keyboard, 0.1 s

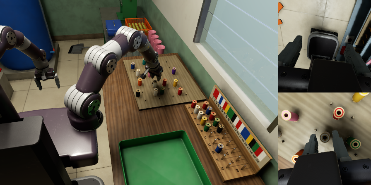R 142 765 959, 24 91 34, 82 0 -57, 34. L -513 807 887, 0 100 0, 98 0 21, 94. Base. Camera 862, 3 68 73, 100 -5 0

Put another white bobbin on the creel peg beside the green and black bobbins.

R> a1 f5 w2
